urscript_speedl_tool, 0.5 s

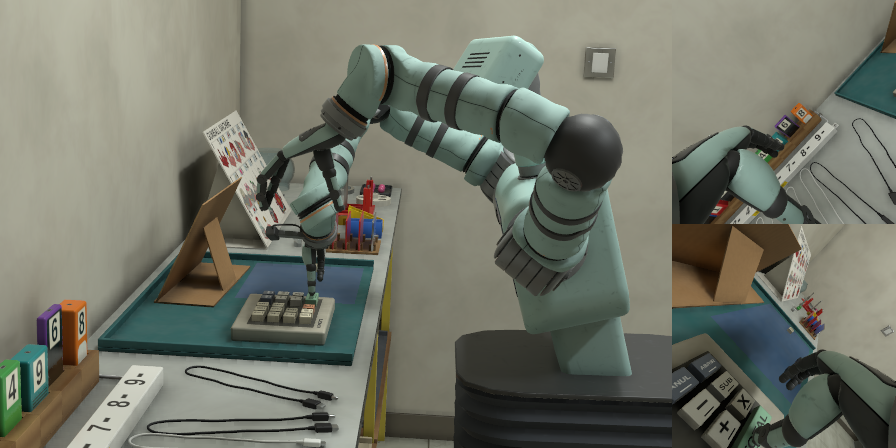R -24 548 1976, 1 99 10, 7 -10 99, 55, tips 12 5 105, 18 73 105, 4 73 105. L -36 300 1476, 0 100 0, 100 0 -9, 81, tips 13 10 103, 18 -89 104, 3 -90 105. Base. Camera 616, 1 22 98, 100 -3 0

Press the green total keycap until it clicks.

speedl(in_tool([-0.002, -0.001, 0.033, 0.00, 0.00, 0.00]), a=5) # right
rq_move(81) # right
set_thumb([0.000, 0.004, 0.000]) # right
set_index([0.000, 0.000, 0.000]) # right
set_middle([0.000, 0.000, 0.000]) # right
speedl(in_tool([-0.001, 0.002, 0.000, 0.00, 0.00, 0.00]), a=5) # left
rq_move(0) # left
set_thumb([0.000, 0.000, 0.000]) # left
set_index([0.000, 0.000, 0.000]) # left
set_middle([0.000, 0.000, 0.000]) # left
set_base([0.000, 0.000, 0.000])
